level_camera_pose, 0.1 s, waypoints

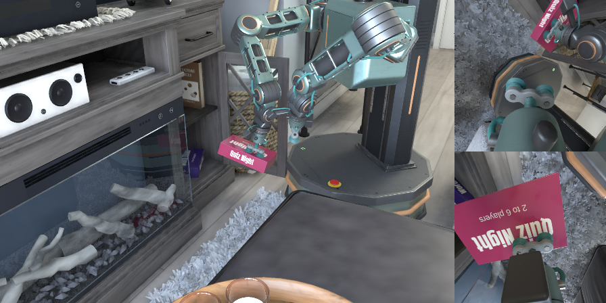R 73 761 1522, -21 96 16, 87 26 -43, 0. L 195 592 1322, -2 83 56, 17 -55 82, 40. Camera 1095, -2 44 90, 100 4 0
R518690630479596516587526457000 L549648581498583556517445582040

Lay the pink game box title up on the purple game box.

R513707638475596515591528470000
